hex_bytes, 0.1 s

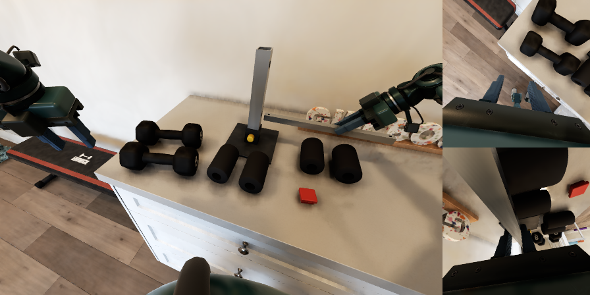R 362 310 462, -60 77 24, -37 1 -93, 20. L -305 232 293, -3 96 28, 99 0 12, 51. Base. Head -7 40. Camera 441, 0 64 77, 100 0 0

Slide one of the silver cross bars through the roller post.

7E77FF818800800800FFC800800800800800800899800800800800800
